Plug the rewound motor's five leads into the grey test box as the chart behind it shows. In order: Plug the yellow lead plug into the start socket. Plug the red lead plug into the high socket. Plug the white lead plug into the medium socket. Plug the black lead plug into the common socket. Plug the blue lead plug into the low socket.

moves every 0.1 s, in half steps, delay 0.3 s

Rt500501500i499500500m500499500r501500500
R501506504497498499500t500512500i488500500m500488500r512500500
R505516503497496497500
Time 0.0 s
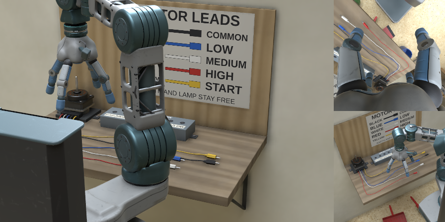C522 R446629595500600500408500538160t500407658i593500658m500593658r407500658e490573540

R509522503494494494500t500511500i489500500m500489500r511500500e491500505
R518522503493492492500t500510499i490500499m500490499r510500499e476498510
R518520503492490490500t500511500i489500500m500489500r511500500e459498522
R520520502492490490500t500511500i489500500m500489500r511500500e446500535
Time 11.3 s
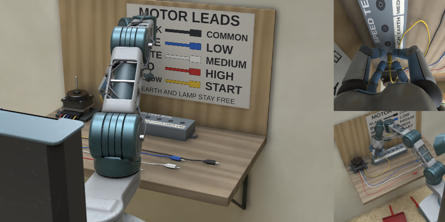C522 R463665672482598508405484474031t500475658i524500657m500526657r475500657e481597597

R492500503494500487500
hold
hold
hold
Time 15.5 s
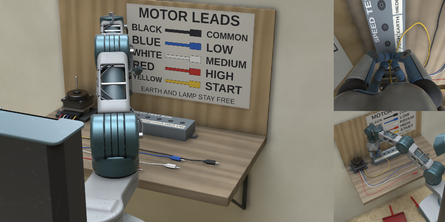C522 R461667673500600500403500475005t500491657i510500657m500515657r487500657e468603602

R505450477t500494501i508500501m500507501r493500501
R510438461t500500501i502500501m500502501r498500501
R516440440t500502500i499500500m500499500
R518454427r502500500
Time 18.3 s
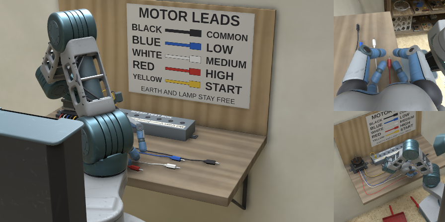C522 R482672590567562460426556462032t500475657i526500658m500525658r475500657e447582574

hold
R500492500
R500482500
R500466500
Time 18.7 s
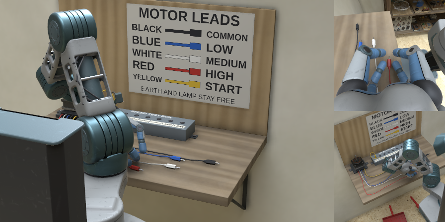C522 R482672590567562460426555462032t500475657i526500658m500525658r475500657e447582575

R500450500
R500442500
R501442502e483492493
R497458505e463494497
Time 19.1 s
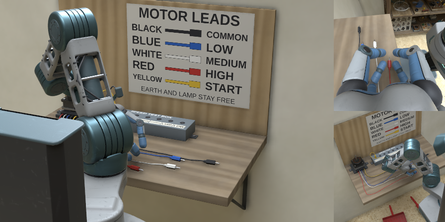C522 R482666590567563460426555462032t500475657i526500658m500525658r475500657e448581573

R496474506e446496497
R501482497e444498489
R503488491e465498489
Re485500494
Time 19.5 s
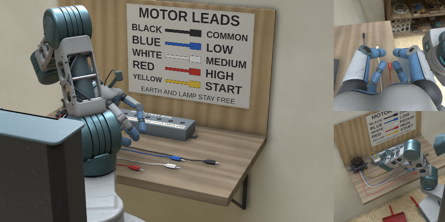C522 R481656591566564460425555462032t500475657i526500658m500525658r475500657e445579570

hold
hold
R500504500
R500508500500498500500
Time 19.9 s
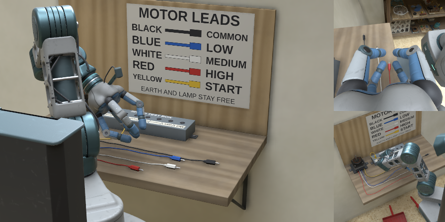C522 R482654590567563460426555462032t500475657i526500658m500525658r475500657e438578569

R500520500
R500534500
R500546500
R500550500500498500500
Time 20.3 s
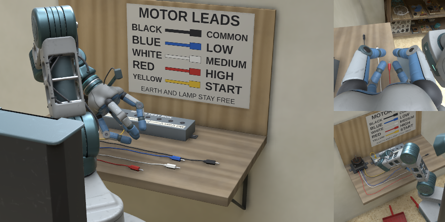C522 R482655590567563461426555461032t500475657i526500658m500525658r475500657e438578569

R500550500
R500546500
R500532500
R500518500
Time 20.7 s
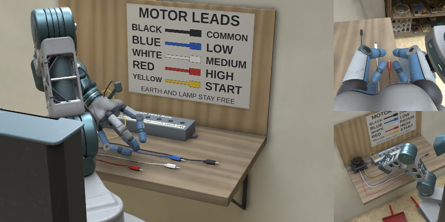C522 R482664590568562461427556461032t500475657i526500658m500525658r475500657e437580571

R500508500
hold
hold
R500494500501502502500
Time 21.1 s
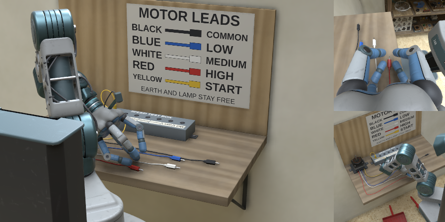C522 R482672590568562461427556461032t500475657i526500658m500525658r475500657e436581574

R500490500500506500500
R503492501500512500500
R503498503500516500500
R503506501500514500500
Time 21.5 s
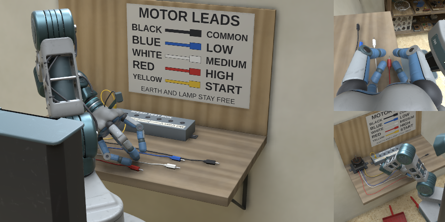C522 R482671590567563460426555462032t500475657i526500658m500525658r475500657e436581574

R502510499500510500500
R500506500500506500500
hold
R500500500
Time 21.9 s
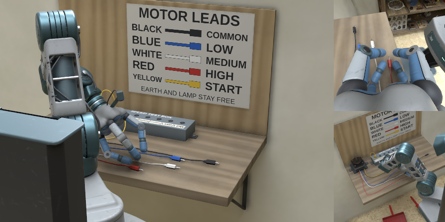C522 R482671590563563455423555468032t500475657i526500658m500525658r475500657e437582577

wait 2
R500494500500496500500
R499488498500490500500
R497492497500480500500
R497498497500472500500
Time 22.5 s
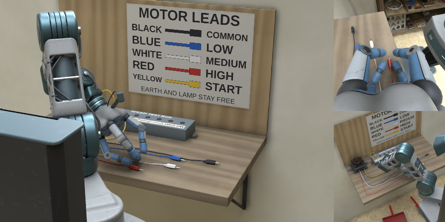C522 R482672590562563453422555470032t500475657i526500658m500525658r475500657e438583578

R497506497500476500500
R497510497500484500500
R499508498500492500500
R500502500
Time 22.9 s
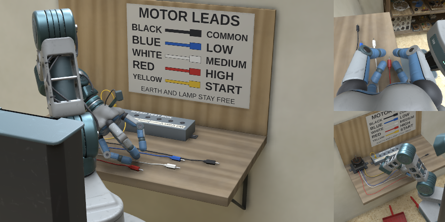C522 R482670590567563460426555462032t500475657i526500658m500525658r475500657e436581573

hold
hold
R503514501500510500500t500504500i494500500m500495500r505500500
R503526503500518500500
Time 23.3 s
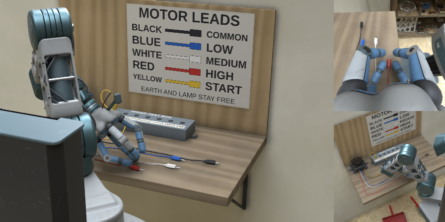C522 R481672589571562467430555455032t500475657i526500658m500525658r475500657e435580571

R503526503t500504500m500495500r505500500
R500518500500504500500t500504500i494500500m500495500r505500500
R499510498t500504500i494500500m500495500r505500500
Rt500504500i494500500m500495500r505500500
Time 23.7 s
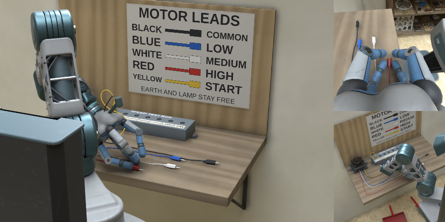C522 R482674590568562462427555459026t500477657i522500658m500523658r478500658e435582575

Rt500505500i494500500m500495500r505500500
R500502500i494500500m500494500r506500500
Rt500505500i494500499m500493499r507500499
Rt500505500i494500500m500492499r507500499
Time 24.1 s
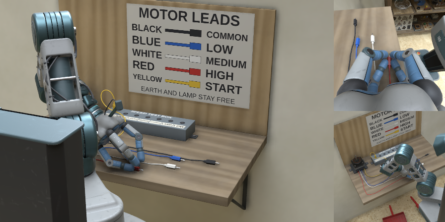C522 R482677590568562461427555461016t500482657i515500658m500518658r483500658e435583577

R502502499t500505500i494500499m500491498r508500498
Rt500505500i495500500m500490498r509500498
R502504499t500506500i496500499r510500498
Rt500503498i495500497m500491496r508500496
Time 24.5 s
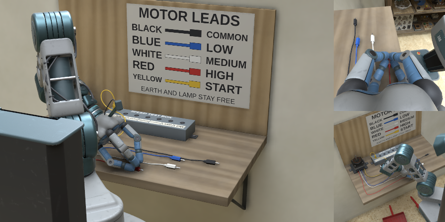C522 R481677590568562461427555461010t500487658i510500658m500516659r484500659e435583577

R504502499t500506497i491500496m500487494r512500495
R504500499t500507496m500486494r513500494
R504492499t500506497i492500496
R504486499501500502500
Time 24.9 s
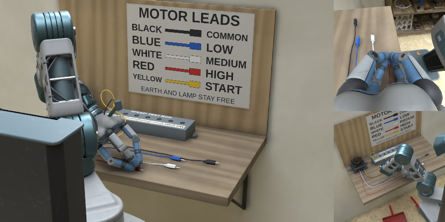C522 R481677590568562461426555461008t500488659i509500659m500515661r485500661e435583577

R503478501504500507500
R501470504509500514500i493500496
R502460512514500523500t500505497
R503454520516500530500
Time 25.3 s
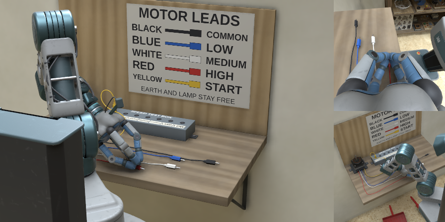C522 R482675590567563461426555461007t500489658i509500659m500515661r485500661e436582576

R503454533517500532500t500504497i494500496e542478437
R502456544517500532500e537486452
R499462553518500534500t500504498
R501466559520500534500
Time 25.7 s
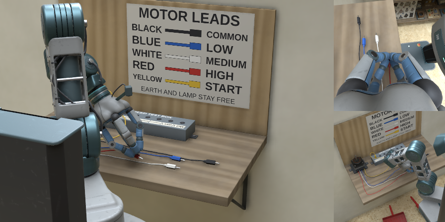C522 R482667593554578469417544466007t500489658i509500659m500515661r486500660e444576564

R499470568520500534500i495500497
R497474575520500534500t500504498i493500497
R497480579520500534500t500503498
R496484583520500534500i493500497
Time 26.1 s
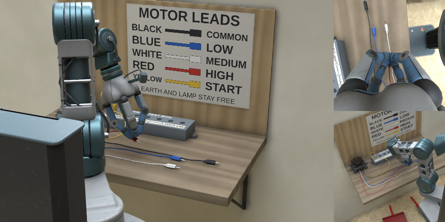C522 R481659605532593481408526471006t500488658i509500658m500513661r487500660e452573556

R495488586520500534500i494500497
R495492586520500535500t500503498
R496496583520500535500
R496500583521500537500
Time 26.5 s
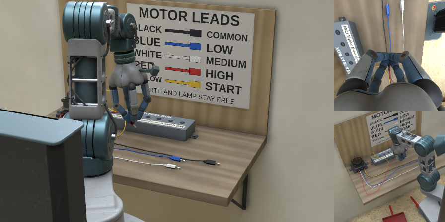C522 R479655621512599492404510473006t500488658i509500658m500513660r487500660e459574558

R496506582521500537500t500503498
R494510578521500537500i495500497
R494514571521500537500t500502499
R494518565521500537500t500502499
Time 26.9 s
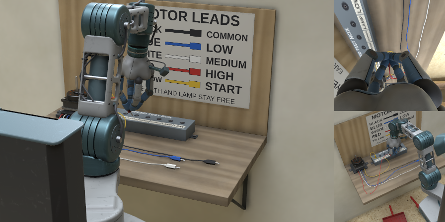C522 R477654642486599507405488472006t500488657i509500658m500513660r487500660e469576568

R494522557520500540500
R494526551520500540500
R497530541518500536500i495500497
R497532530517502532500
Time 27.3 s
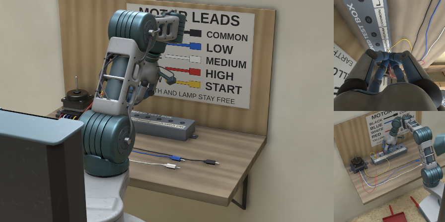C522 R476656657462590521410469468006t500488657i509500658m500513660r487500660e483583579

R496528518512502523500
R497522509507502515500
R497512503504500507500
hold
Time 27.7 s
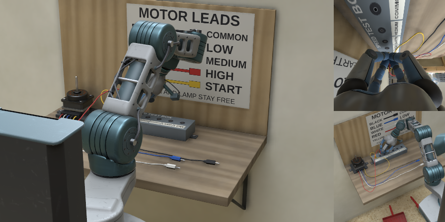C522 R475662665443576531419454464006t500488657i509500658m500513660r487500660e495591586

hold
R500502500
R501506502501500504500
R502508506505500509500
R502510506508500510500
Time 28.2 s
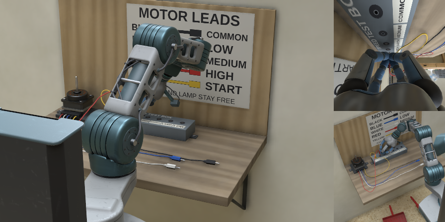C522 R474664666439572533421451462006t500488657i509500658m500513660r487500660e498593587

R501510504
R500510500
R500508500
R500508500
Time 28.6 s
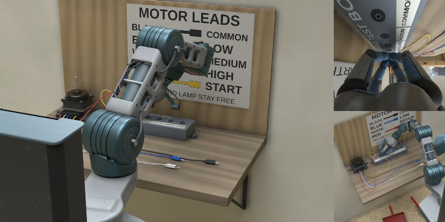C522 R475665667436568535424449461006t500488657i509500658m500513660r487500660e500595588

R498506501
R500506500
R500508500
R500510500
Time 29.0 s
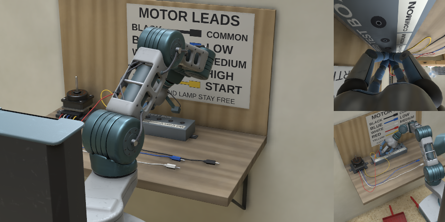C522 R475667667435568535424448460006t500488657i509500658m500513660r487500660e501596589

hold
R500506500
hold
hold
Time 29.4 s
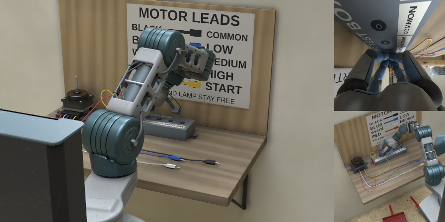C522 R475668667435568535424448460006t500488657i509500658m500513660r487500660e501596589

R496500501495500491500
R494496502489500480500t500498499i500500498m500493495r507500495
R491492503485500473500t500490500i510500500m500502497r497500497
R493490504482500470500t500483500i519500500m500510497r490500497
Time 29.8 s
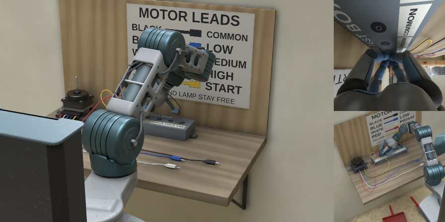C522 R475668667435567535424448460006t500488657i509500658m500513660r487500660e501596589

R491488505484500470500i519500501m500511498r489500498
R491488505484500470500t500492501i512500501m500512499r488500500
R489490506484500470500i504500500m500509499r494500500
R490494508483500468500t500502500m500503500r498500500
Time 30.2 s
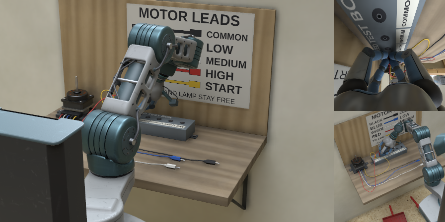C522 R474667667448581528416458465017t500479657i516500657m500515658r485500658e493593589

R489496506483500468500i499500500
R489496506483500468500t500502500i499500500m500498501r501500500
R490496508483500468500t500502500
R488498508484500470500i499500500
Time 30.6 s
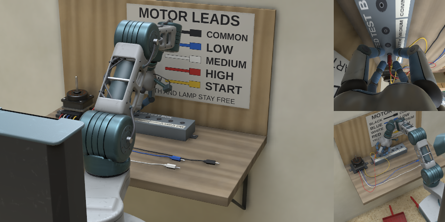C522 R473666668467593518409474469036t500472658i528500658m500527657r475500657e484591591

R488498508484500472500i499500500e431518521
R491498505487500475500i499500500
R492498501492500484500i499500500
R496498499i499500500
